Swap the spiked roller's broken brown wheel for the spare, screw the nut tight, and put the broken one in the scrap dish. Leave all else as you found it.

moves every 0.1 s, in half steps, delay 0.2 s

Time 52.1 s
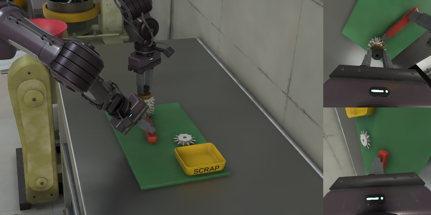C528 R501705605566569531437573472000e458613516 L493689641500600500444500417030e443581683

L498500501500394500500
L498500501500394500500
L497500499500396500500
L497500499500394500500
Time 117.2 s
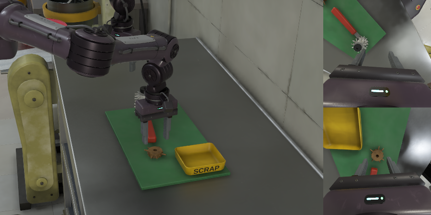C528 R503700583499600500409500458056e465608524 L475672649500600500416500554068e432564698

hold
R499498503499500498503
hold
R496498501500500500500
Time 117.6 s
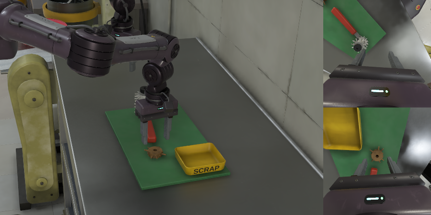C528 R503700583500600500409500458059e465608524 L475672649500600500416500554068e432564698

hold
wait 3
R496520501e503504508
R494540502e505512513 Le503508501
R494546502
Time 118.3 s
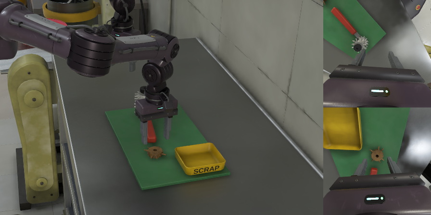C528 R503700583500600500409500458059e465608525 L475672649500600500416500554068e432564698

R496540501
R496526501
R498514501
R498504501
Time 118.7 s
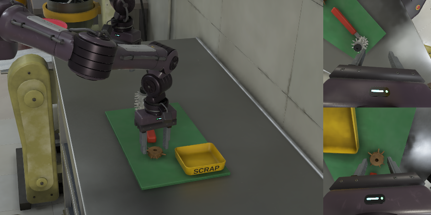C528 R502710583499600500409499458059e465611526 L475672649500600500416500554068e432564698

hold
R498498501500500500460
R498498501500500500460
R496498501500500500460
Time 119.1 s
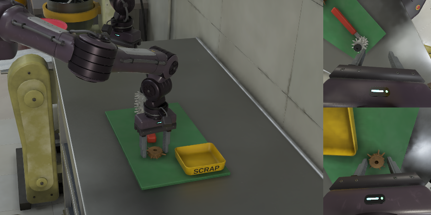C528 R502711583499600500409500458059e465612527 L475672649500600500416500554068e432564698

hold
R498498501500500500460
R498498501500500500490
R498498501499500498490
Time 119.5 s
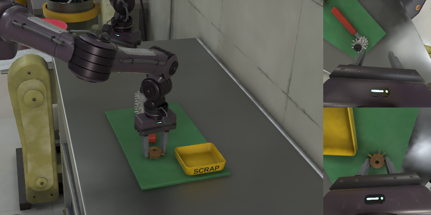C528 R502711583499600500409499458045e465612527 L475672649500600500416500554068e432564698

R498498501499500498490
hold
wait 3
R500476500
R506454498500502500500
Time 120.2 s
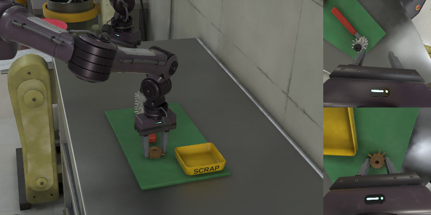C528 R502711583500600500409500458045e465612526 L475672649500600500416500554068e432564698

R525438493500504500500
R546436486500508500500e510470511
R568448478501510502500e518458526
R582466473501510502500e523458541
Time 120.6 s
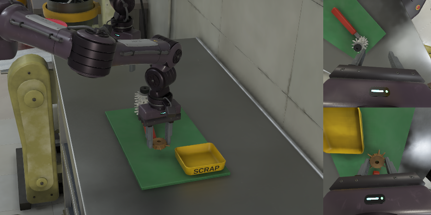C528 R508699581500600501408500461045e466607526 L475672649500600500416500554068e432564698

R588490473499510498500e525478553
R584510474499510498500
R562518478
R541516485499504498500
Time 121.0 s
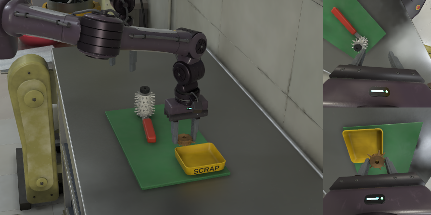C528 R527697575499600501405499468045e470601535 L475672649500600500416500554068e432564698

R523510492
R508506497
hold
hold
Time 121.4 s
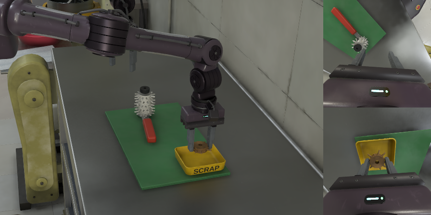C528 R534700573500600501405500470045e472604541 L475672649500600500416500554068e432564698

hold
R497498499
hold
hold
hold
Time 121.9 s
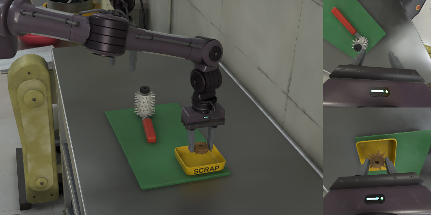C528 R535700572500600501405500470045e472604541 L475672649500600500416500554068e432564698

hold
hold
R494496502
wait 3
R494518502
R493536505
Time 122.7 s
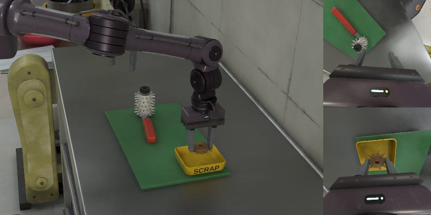C528 R534700573500600501405500470045e472604541 L475672649500600500416500554068e432564698

R492542503
R494536502
R496524501
R496510501
